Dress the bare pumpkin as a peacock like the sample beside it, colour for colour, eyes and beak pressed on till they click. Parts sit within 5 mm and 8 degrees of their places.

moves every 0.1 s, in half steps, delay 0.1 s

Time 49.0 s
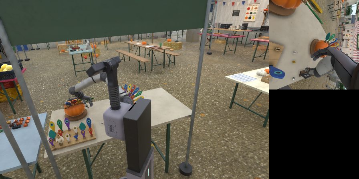C525 R389676543543585471532516593035t513516604i520563605m506563606r492534555e433606539

R490502425517432480500e465476421
R491510428516434479500e469488433
R493522436515440481500e470498443
R494538446511450486500e470510455
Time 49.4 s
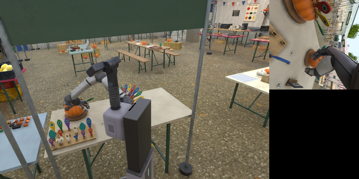C525 R387677530561579505487504599035t513516604i520563605m506563606r492534555e425602523

R497550460509462489500e469516466
R499550476504478493500
R499540487
R500524496
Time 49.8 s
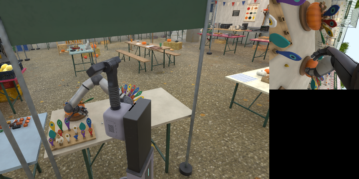C525 R387684524563574522466500594035t513516604i520563605m506563606r492534555e420605519

hold
hold
R501498498
hold
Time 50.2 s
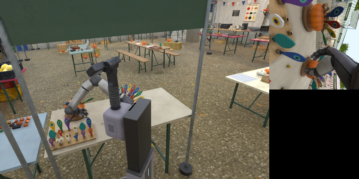C525 R387687524563574522466501594035t513516604i520563605m506563606r492534555e420605519

R501502498t500505500i500494500m500494500
R501514498
R501530498i500494500m500494500
R501548498502498501500t500504500i500494500m500494500
R501558498i500494500m500494500e475534498
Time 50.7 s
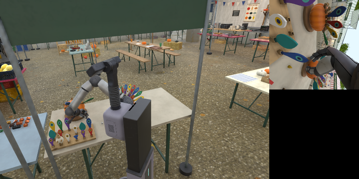C525 R387691524563574522466500594022t513521604i520555606m506555606r492534555e418608518

R501552498t500504500i500494500m500494500
R501538498500500500500t500504500i500494499m500494499
R500520500t500504500i500494499m500494499
Rt500504500i500495500m500494500
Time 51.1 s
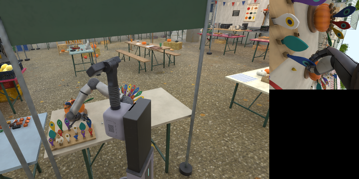C525 R387698524563574523466500594012t513525604i520549605m506549605r492534555e415612518

Rt500504500i500496500m500495500
Rt500504500i500496500m500496500
Rt500505500i500496500
Rt500508498i499497499m499496498
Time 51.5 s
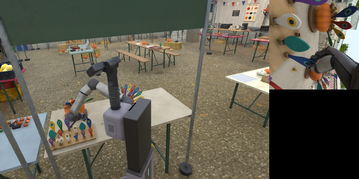C525 R387699524563574523466500594003t513528605i521544606m506543606r492534555e415612518

Rt502521491i497491495m498490494r500500498
Rt504531483i496486492m498485490
Rt505531483i496485492m500484490r500500497
Ri496483491m501484490
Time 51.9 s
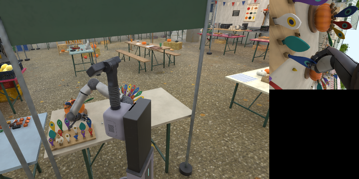C525 R387699524563574523466500594000t513532604i518544605m504543605r492534553e415612518

Rt504529484r500500498
R501496498r500500498
R501482498r500500498
R501464498
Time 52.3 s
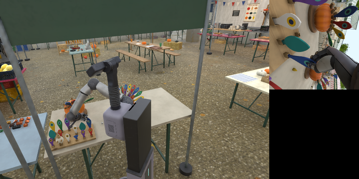C525 R387699524563574523466500594000t514531604i521543605m505542605r492534551e415612518

R502442504501498503500i495484492r500500498
R502426515505496508500e539454510
R502416542510492518500e556442519
R503416570517486530500t502529484i496483491r500501498e571436526
